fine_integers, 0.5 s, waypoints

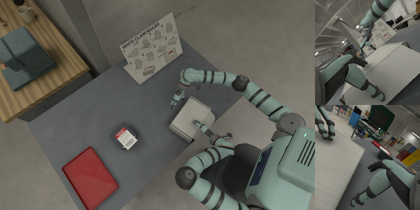R 622 -135 869, -18 14 -97, 25 97 9, 81, tips 13 -11 103, 18 90 104, 4 90 105. L 434 -76 874, 38 -24 -89, -90 14 -42, 81, tips 14 10 103, 18 -89 104, 3 -90 105. Base. Camera 519 275 1887, 19 -31 -93, -84 -54 0
62213,-13540,86853,-3514,-29166,-1694,8060,1278,-1066,10284,1773,8951,10382,364,9017,10519,43411,-7558,87436,-18620,22517,-6566,8060,1422,1048,10333,1774,-8868,10438,343,-8968,10524,0,0,0

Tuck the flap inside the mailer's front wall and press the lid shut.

62293,-13490,86835,-3508,-29158,-1689,8060,1272,-1075,10280,1744,8952,10385,338,9046,10465,46858,-6434,87203,-18071,22903,-6701,8060,1252,690,10397,1770,-8870,10442,346,-8982,10523,-3,-14,0
